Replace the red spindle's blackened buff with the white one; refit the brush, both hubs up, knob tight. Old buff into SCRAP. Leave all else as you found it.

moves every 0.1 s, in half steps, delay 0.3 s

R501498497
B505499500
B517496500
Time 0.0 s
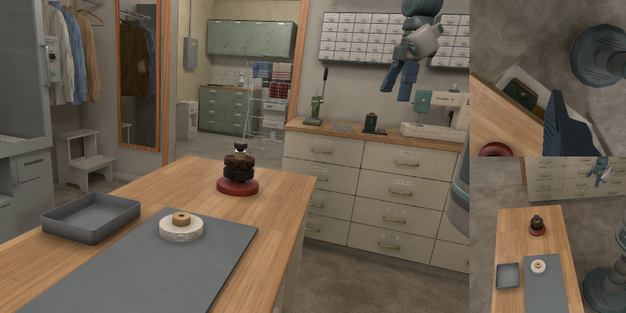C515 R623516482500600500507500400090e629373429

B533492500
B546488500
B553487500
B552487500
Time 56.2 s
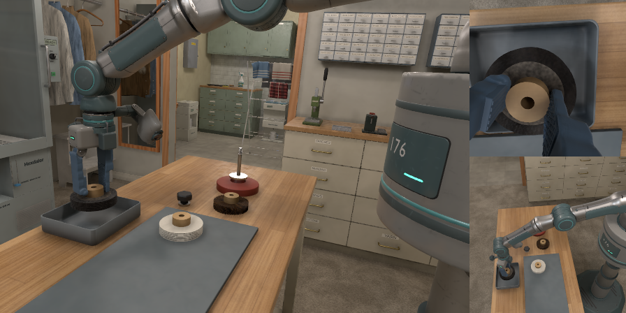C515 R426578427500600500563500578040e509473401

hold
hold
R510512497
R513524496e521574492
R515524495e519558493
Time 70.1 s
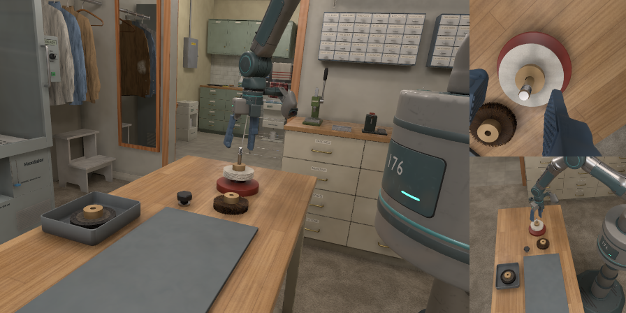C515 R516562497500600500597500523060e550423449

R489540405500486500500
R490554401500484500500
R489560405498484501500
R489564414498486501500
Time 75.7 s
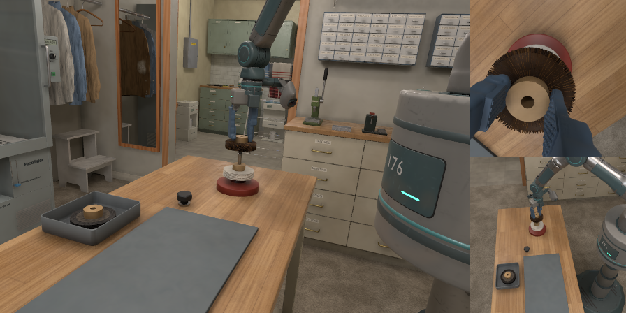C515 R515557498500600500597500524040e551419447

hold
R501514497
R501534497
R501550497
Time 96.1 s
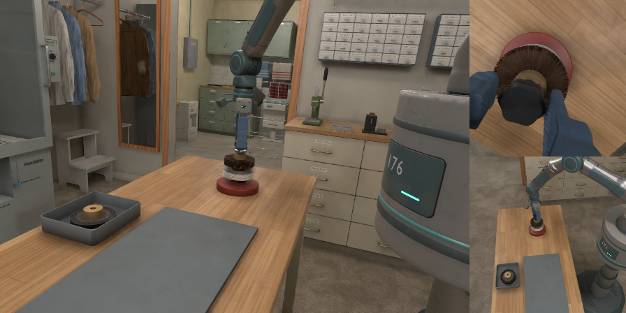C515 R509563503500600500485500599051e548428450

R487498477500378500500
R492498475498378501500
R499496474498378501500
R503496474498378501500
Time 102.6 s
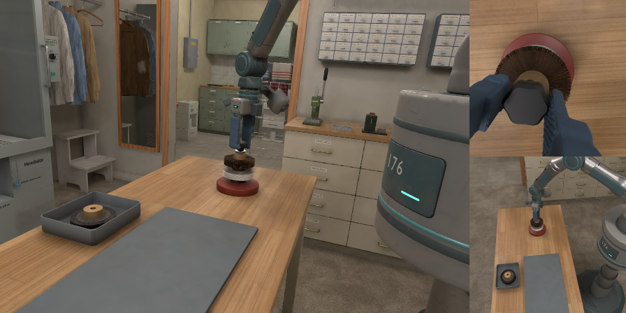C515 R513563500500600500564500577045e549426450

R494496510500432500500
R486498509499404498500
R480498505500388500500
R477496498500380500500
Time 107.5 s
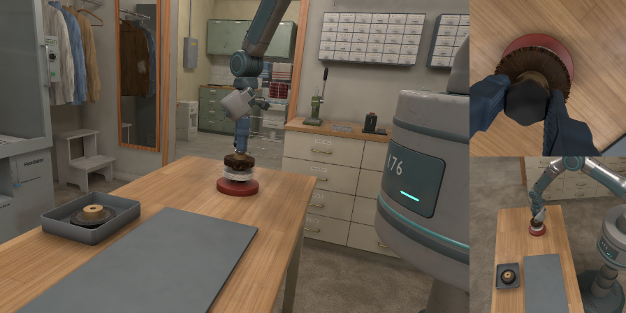C515 R510563491501600499503499400040e546423446

R491496513503622501500
R494496516503622501500
R499496516504622500500
R503496516504622498500
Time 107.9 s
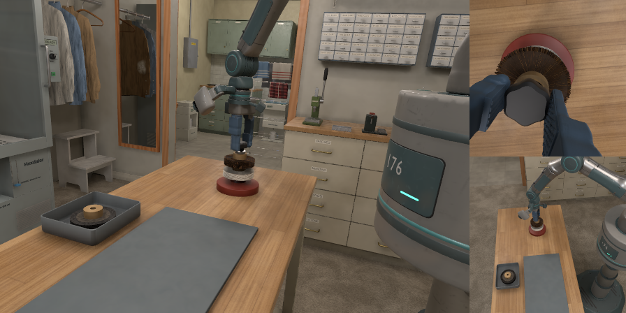C515 R506564493500600499426499432040e545426446

R508496516502622499500
R511496514502622499500
R515496513502622499500
R519496511502622499500
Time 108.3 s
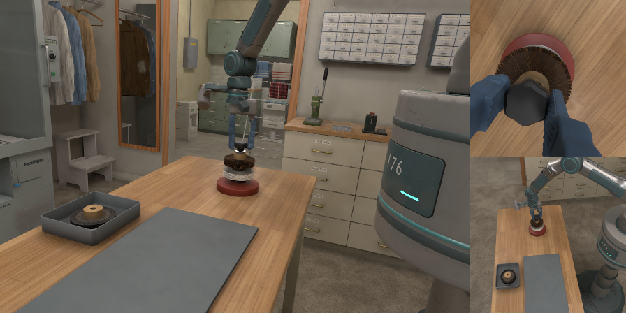C515 R505564497499600499401500512040e545428447

R521496506502622499500
R521496503502622499500
R521496498502622499500
R522496494502620499500
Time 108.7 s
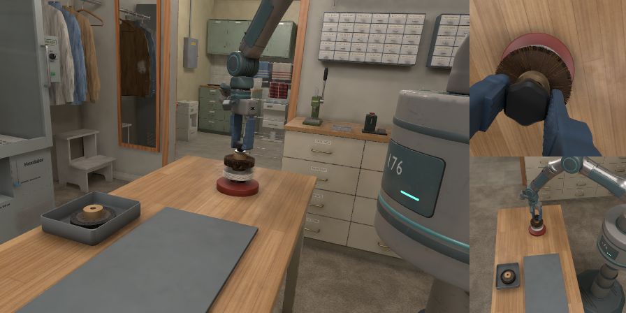C515 R507564501499600500444500583040e547428449

R519496493500608500500
R515496490500588500500
R510496493499552498500
R505496496499520498500
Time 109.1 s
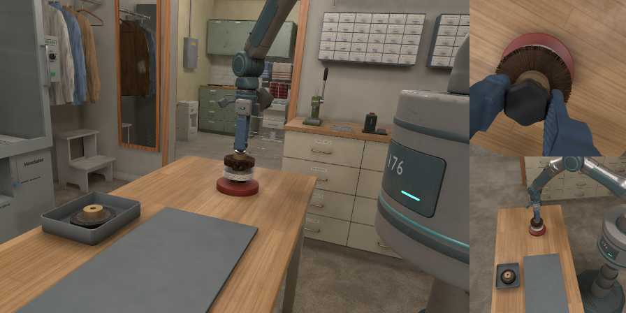C515 R512564501499600500526500597040e548427450

hold
hold
R501496497500500500511
hold
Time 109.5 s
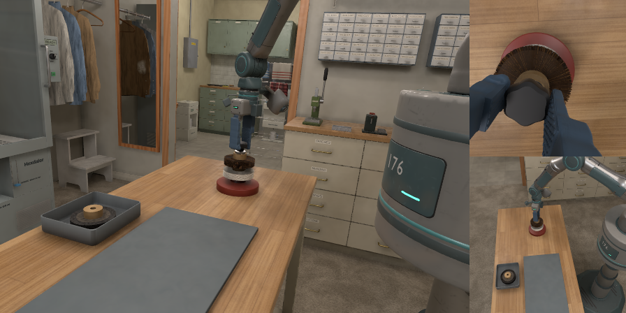C515 R513564500500600500563500578040e549426450

hold
R501496497
R501496497500494500500
R497496504500468500500
R494496510500438500500
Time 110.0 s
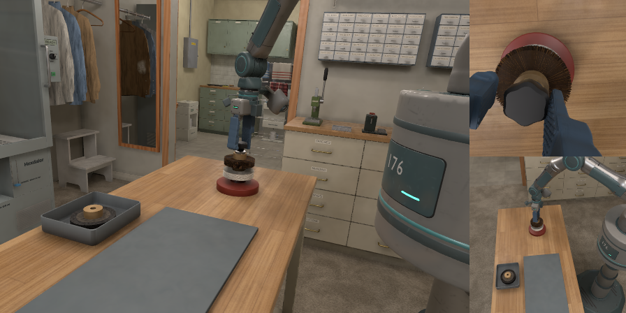C515 R513564501500600500563500578051e549426450

R489498510500410500500
R483498506500394500500
R479496499500386500500
R478496495501384502500
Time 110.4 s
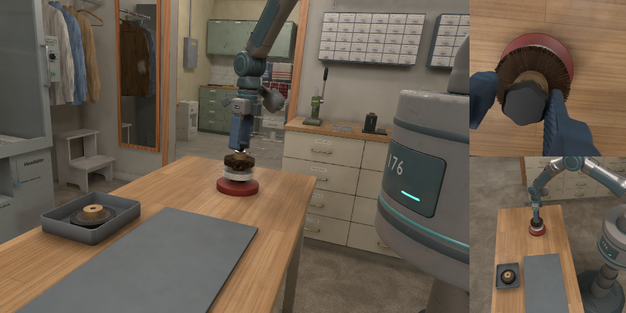C515 R512564502500600500545500589051e549427450

R481498489501384502500
R481498485500384500500
R484496481500386500500
R489496477500386500500
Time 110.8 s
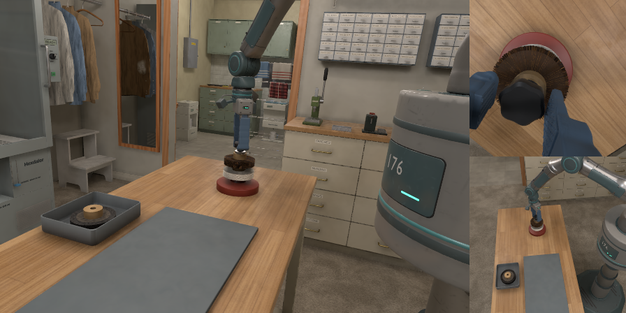C515 R508564502500600500470500595051e547429450

R495496476500386500500
R499496474498384501500
R503496474498384501500
R506496475498388501500
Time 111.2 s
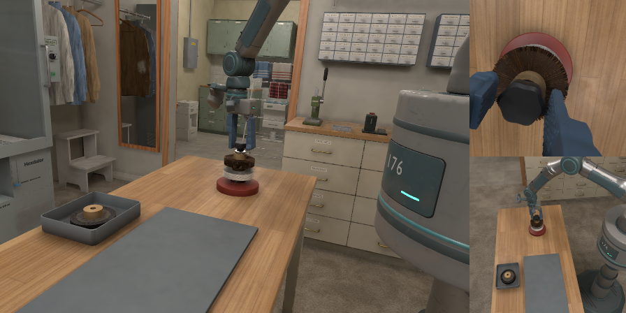C515 R504564499500600500410500544051e545429448

R511498477500400500500
R512498483500416500500
R513496494498450501500
R510496502498480501479
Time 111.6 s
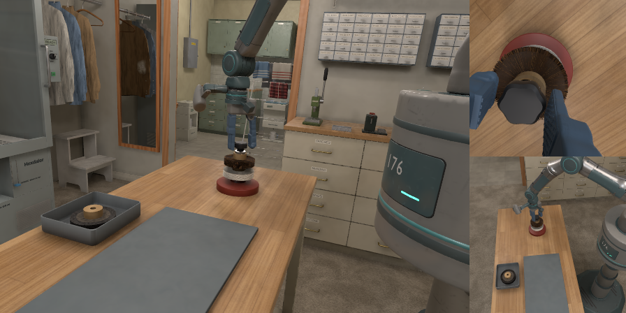C515 R504564494500600500406500465051e544426446

hold
hold
hold
hold
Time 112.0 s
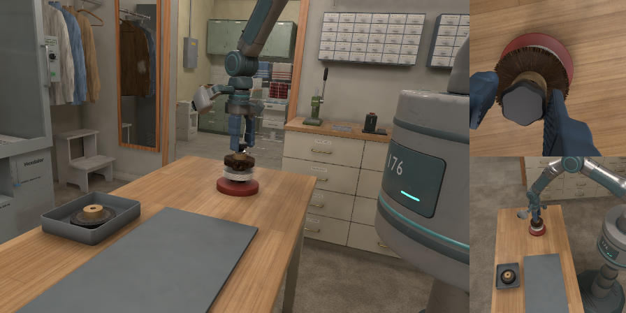C515 R506563493500600500428500431051e544425446

hold
R502496499500506500500
R499496503500530500500
R496496506500558500500
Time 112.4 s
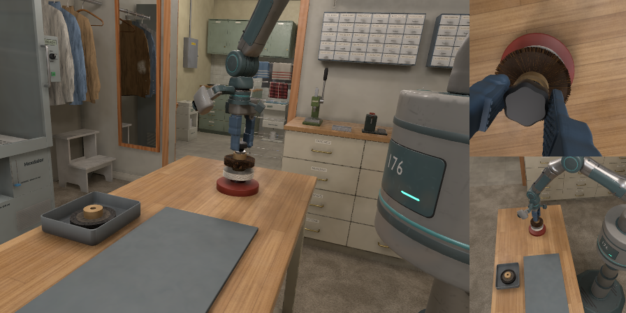C515 R506564493500600500428499431040e545425446

R496496511500584500500
R497498512502598499500
R501498515502604499500
R503496516502606499500
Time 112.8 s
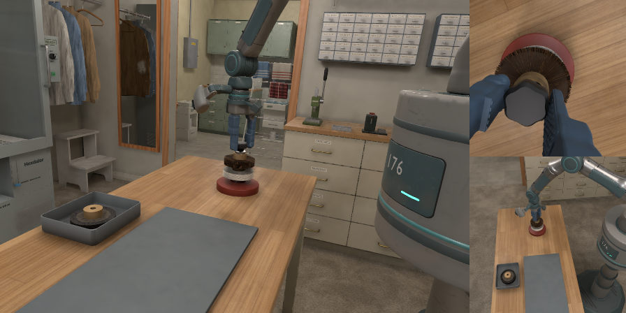C515 R506564494500600499412499453040e544426446

R507496514502606499500
R510498515502606499500
R513498514502606499500
R516498510502604499500
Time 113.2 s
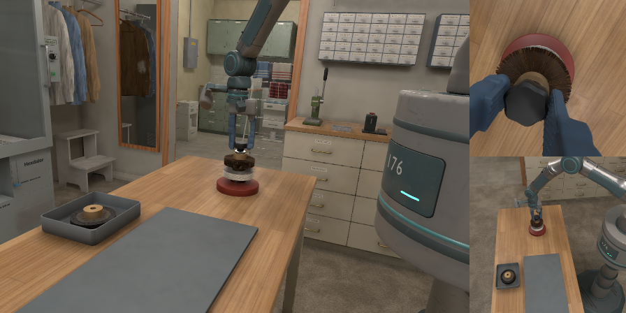C515 R505564498500600499403500525040e545428447

R514500506502590499500
R515500504502574499500
R512500501502560499500
R512500501502554499500
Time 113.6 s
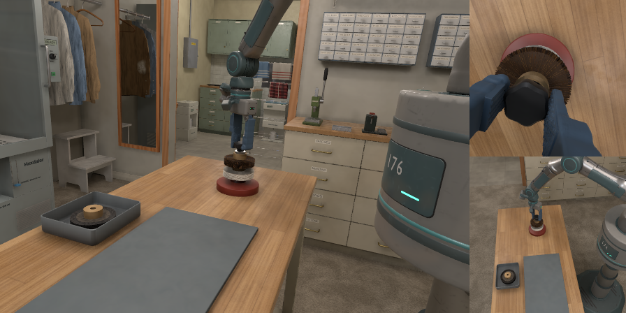C515 R507564501499600500445500583040e546429449

R511500499502548499500
R510500497502544499500
R510500497502538499500
R510500497500534500500
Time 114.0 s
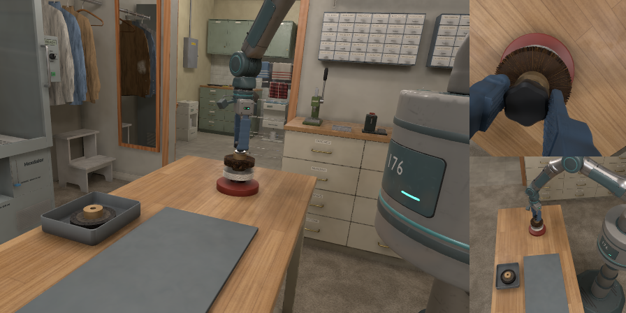C515 R509564502500600500484500599040e547428450

R507500497500530500500
R507500497502528499500
hold
hold
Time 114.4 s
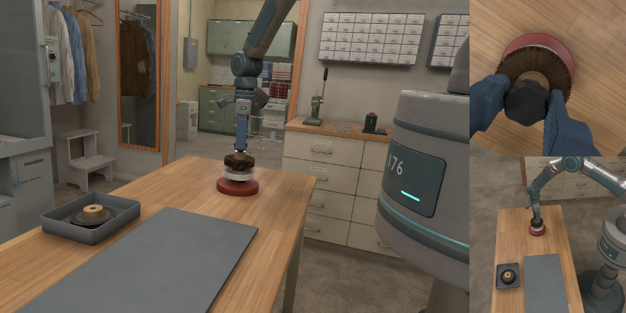C515 R511564502500600499508501600041e548428450

R503500496501504502500
hold
hold
R503500496500502500520
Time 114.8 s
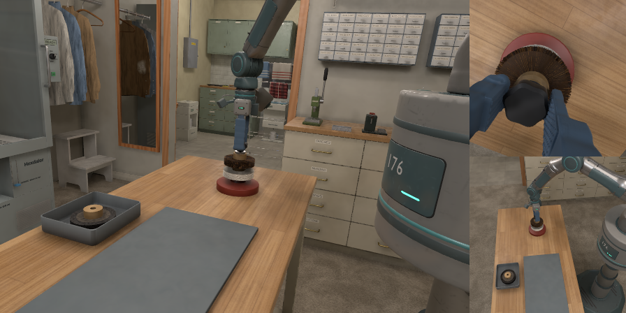C515 R511564502500600500517500599040e548428450

hold
hold
hold
R504496498
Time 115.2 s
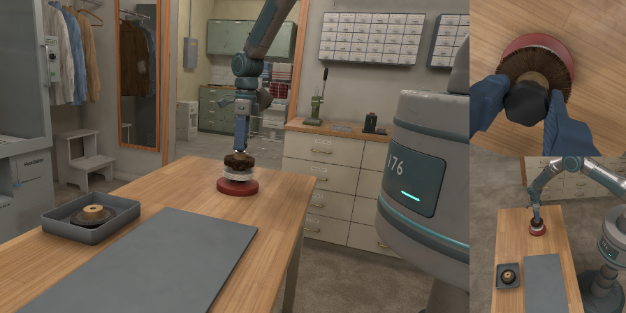C515 R511564502500600500517500598045e548428450

R505482502
R506464508500502500500
R507434505
R509414496
R515398480
